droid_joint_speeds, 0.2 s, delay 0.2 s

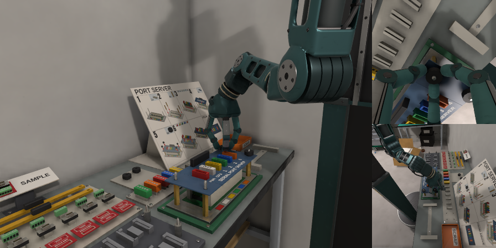R joints 103 -1 102 30 -75 129, 55 -340 90, 0 1 -100, -60 80 1, 27, tips 0 -22 152, 18 10 152, -19 11 152. Torso joints 813. Base. Camera 415 270 320, -35 -91 -22, -93 37 -3

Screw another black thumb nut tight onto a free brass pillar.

[-0.02, 0.42, -0.54, 0.10, -1.22, -1.70, 0.83, 0.000, 0.006, 0.000, -0.008, -0.006, -0.005, 0.011, -0.005, -0.006, 0.000, 0.000, 0.000, 0.00]
